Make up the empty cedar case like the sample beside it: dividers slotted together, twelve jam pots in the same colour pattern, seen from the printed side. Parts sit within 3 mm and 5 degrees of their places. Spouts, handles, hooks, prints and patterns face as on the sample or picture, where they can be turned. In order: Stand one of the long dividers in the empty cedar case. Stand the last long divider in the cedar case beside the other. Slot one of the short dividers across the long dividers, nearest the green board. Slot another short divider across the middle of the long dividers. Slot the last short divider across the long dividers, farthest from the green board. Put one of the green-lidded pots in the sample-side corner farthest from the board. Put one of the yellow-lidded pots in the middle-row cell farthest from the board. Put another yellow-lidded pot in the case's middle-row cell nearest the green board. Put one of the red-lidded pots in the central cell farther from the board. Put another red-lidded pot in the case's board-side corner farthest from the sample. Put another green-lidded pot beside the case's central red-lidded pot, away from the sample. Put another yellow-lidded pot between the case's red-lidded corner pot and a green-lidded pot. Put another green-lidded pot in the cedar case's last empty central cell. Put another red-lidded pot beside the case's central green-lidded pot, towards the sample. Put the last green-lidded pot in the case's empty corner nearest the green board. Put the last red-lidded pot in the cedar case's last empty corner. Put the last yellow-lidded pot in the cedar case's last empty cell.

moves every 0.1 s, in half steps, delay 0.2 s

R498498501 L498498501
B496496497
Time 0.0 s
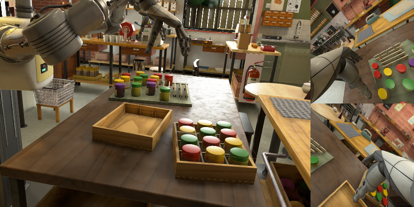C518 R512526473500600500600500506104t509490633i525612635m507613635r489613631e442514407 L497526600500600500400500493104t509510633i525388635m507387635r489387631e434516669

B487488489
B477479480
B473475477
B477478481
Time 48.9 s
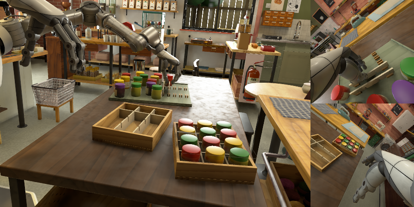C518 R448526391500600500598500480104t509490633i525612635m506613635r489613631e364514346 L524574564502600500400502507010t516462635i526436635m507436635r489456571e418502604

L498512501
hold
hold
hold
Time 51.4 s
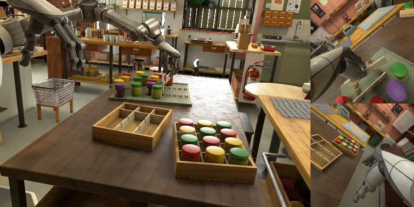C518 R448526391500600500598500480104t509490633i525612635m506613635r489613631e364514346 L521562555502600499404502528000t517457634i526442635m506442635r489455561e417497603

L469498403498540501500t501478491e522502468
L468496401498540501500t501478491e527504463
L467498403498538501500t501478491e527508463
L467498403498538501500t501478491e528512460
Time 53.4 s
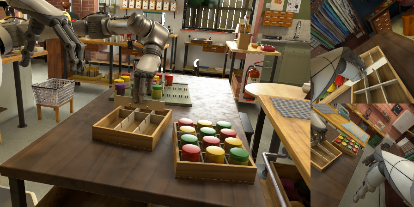C518 R448526391500600500598500480104t509490633i525612635m506613635r489613631e364514346 L492565455495600496516505599000t517457634i525442635m506442634r488453560e441515544

L495502497t500478491
Lt500478491
Lt500478491m500509496
Lt500478491
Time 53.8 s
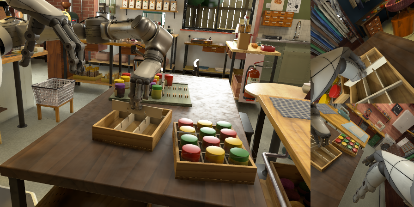C518 R448526391500600500598500480104t509490633i525612635m506613635r489613631e364514346 L491567451494600496528505596000t517457634i525442635m506442634r488453560e441518536

Lt499478491
Lt499478491
L497496505t499478491
Lt499478491
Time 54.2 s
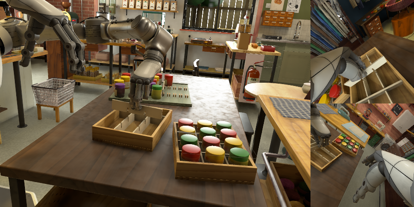C518 R448526391500600500598500480104t509490633i525612635m506613635r489613631e364514346 L491567451494600496528505596000t517457634i525442635m506442635r488453560e441518536

Lt499478491
L497498503t499479491
Lt499479491
L497498503500502500500t499479491
L497500503496504501500t498478491
L499502502492506500500t498478491e499508490
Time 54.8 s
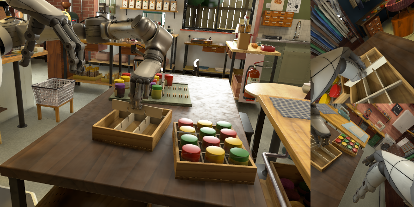C518 R448526391500600500598500480104t509490633i525612635m506613635r489613631e364514346 L491567451494600496528505596000t517457634i525442635m506442635r488453560e441517537

L499504504494506500500t498478491
L499504502496504501500t498478491
L496506501t498478491
L497508503t498478491
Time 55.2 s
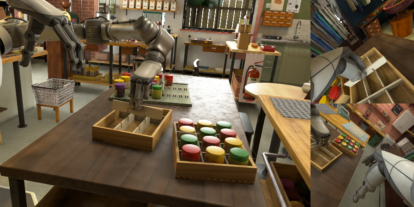C518 R448526391500600500598500480104t509490633i525612635m506613635r489613631e364514346 L491568451494600493531509595000t517457634i525442635m506442635r488453560e441518536

L499506504499500498500t498479491
L499506504499500496500t498479491
L497506503498500494500t497479491
L495506504498500492500t497478491
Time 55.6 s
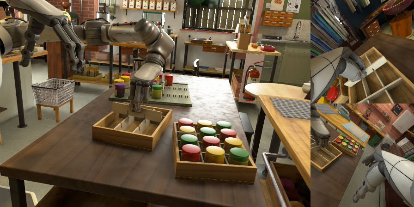C518 R448526391500600500598500480104t509490633i525612635m506613635r489613631e364514346 L491570451493599492532510594000t517457634i525442635m506442635r488453560e441520536

Lt497478491
Lt497478491
Lt497478491
Lt497479491
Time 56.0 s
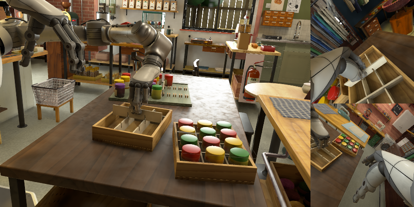C518 R448526391500600500598500480104t509490633i525612635m506613635r489613631e364514346 L491571451497600491532509594000t517457634i525442635m506442635r488453560e442520539

Lt497479491
L496500501t497479491
L494502502t497478491
L495506504499500498500t496478491
L497508503t496479491
L499512502t496479491
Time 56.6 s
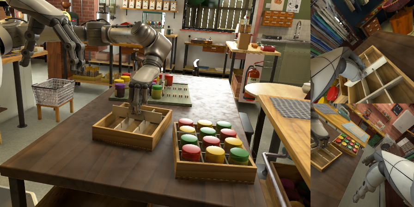C518 R448526391500600500598500480104t509490633i525612635m506613635r489613631e364514346 L491572451497600491533509594000t517457634i525442635m506442635r488453560e442521539

L497516503t496479491
L497518503t496478491
L499518502t496479491
L499518502t496478491
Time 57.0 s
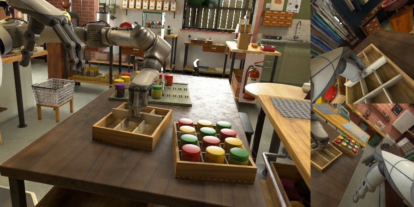C518 R448526391500600500598500480104t509490633i525612635m506613635r489613631e364514346 L491575451498600491533509594000t517457634i525442635m506443635r488453560e442522540

L497518503t496479491i498511495
L497514503t495479491m500508495
L497508503t495479491
Lt495478492
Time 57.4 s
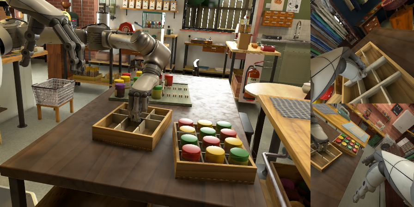C518 R448526391500600500598500480104t509490633i525612635m506613635r489613631e364514346 L491579451498600491533509594000t517457634i525442635m506443635r488453560e442525540

Lt495478491m500508496
Lt495478491
Lt495478491
Lt496484494i498508497m500506497
Lt498495498i499503499m500502499
Lt500501500i500499500m499500500
Lm499499500
Li500499500
L499500502t500501500i500499500m500499500
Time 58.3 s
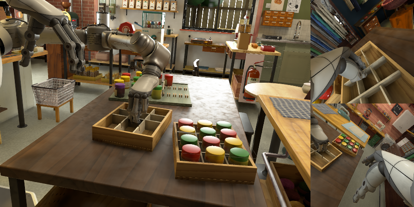C518 R448526391500600500598500480104t509490633i525612635m506613635r489613631e364514346 L491579451498600491533509594001t517459634i526441635m507442634r488453560e442525540

Lt500503500i500497500m500497500
Lm500496500
Lm500498500r500501501
Lt500501500i500499500m500499500r500502505
L497496503i500499500m500499501r501503507
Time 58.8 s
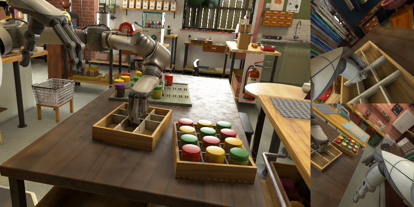C518 R448526391500600500598500480104t509490633i525612635m506613635r489613631e364514346 L491580451498600491533509594007t517461634i526438635m506438634r488453560e442525540

L497486503r501502507
L497474503r500501506e498482492
L498454507500496500500r500500504
L500438513500490500500
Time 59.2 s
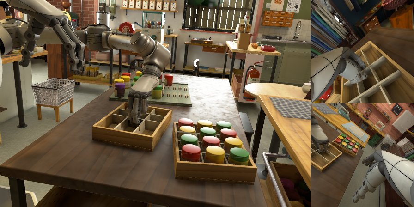C518 R448526391500600500598500480104t509490633i525612635m506613635r489613631e364514346 L491579451498600491533509594009t516462634i526437635m506437635r489456567e442525540

L504442526500478500500
L508456541502468499500
L510476562502464499500e496470572
L514490575502462499500e490470580
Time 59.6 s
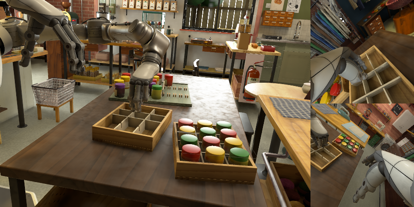C518 R448526391500600500598500480104t509490633i525612635m506613635r489613631e364514346 L492568453499600491525509597009t516462634i526437635m506437635r489456571e442518545

L517498587502460501500e483472584
L520498596502460501500e481478583
L521498600502462501500e477478578
L521498600502462499500e475474570
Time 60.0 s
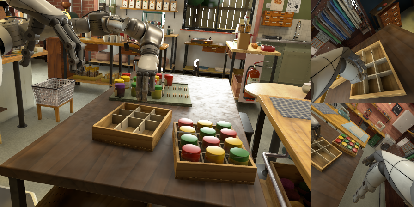C518 R448526391500600500598500480104t509490633i525612635m506613635r489613631e364514346 L495565468501600493497507600009t516462634i526437635m506437635r489456571e439510563

L521498598502462499500e473474564
L521498598502462501500e472478559
L521498600502460501500e474480552
L523500599502460501500e473482548
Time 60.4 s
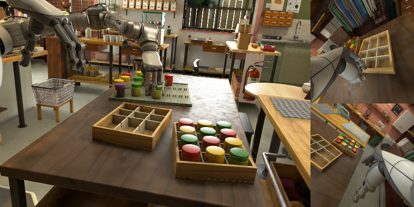C518 R448526391500600500598500480104t509490633i525612635m506613635r489613631e364514346 L500565489503600495468506595009t516462634i526437635m506437635r489456571e433504580

L523498598502462501500e473484543
L521498598502462501500e474488539
L521498598502462501500e473490537
L521500598502460501500e477494534
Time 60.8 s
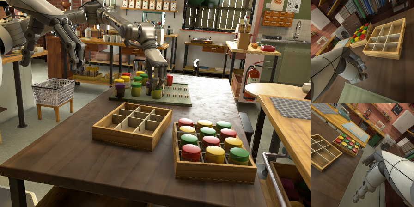C518 R448526391500600500598500480104t509490633i525612635m506613635r489613631e364514346 L505566511502600497442504581009t516462634i526437635m506437635r489456571e426499592

L523498598502460501500e479496529
L523498598502462501500e482498524
L523498598502462501500e482498522
L520498596502460501500
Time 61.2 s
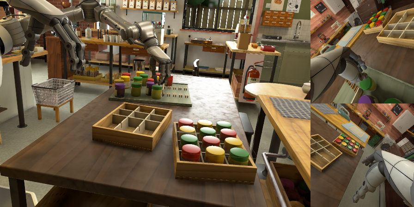C518 R448526391500600500598500480104t509490633i525612635m506613635r489613631e364514346 L509566532501600499421502561009t516462634i526437635m506437635r489456571e419497600

L519498590502460501500
L519500584501462502500
L516504568501462502500
L512508555502464501500
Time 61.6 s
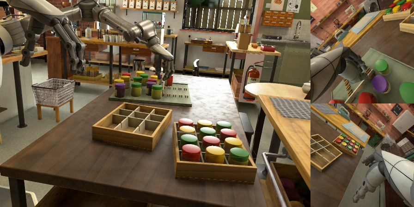C518 R448526391500600500598500480104t509490633i525612635m506613635r489613631e364514346 L514566552500600500407500536009t516462634i526437635m506437635r489456571e415497606

L506508536502472501500
L502508522501480502500e508500491
L500504508500490500500
hold
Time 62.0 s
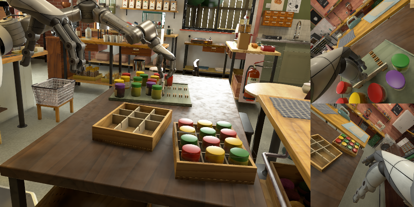C518 R448526391500600500598500480104t509490633i525612635m506613635r489613631e364514346 L517567565498600500401498511009t516462634i526437635m506437635r489456571e414498607

hold
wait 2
L498498499
L497498497
hold
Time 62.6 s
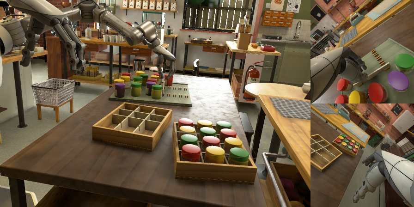C518 R448526391500600500598500480104t509490633i525612635m506613635r489613631e364514346 L517568566498600500400498507009t516462634i526437635m506437635r489456571e414498607

hold
L498498501
hold
L498504501
L498514501
L498526501
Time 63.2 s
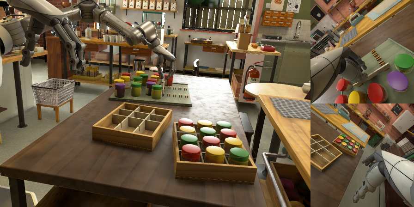C518 R448526391500600500598500480104t509490633i525612635m506613635r489613631e364514346 L517568565498600500400498507009t516462634i526437635m506437635r489456571e414498607

L498538501
L498542501
L498534501
L498520501
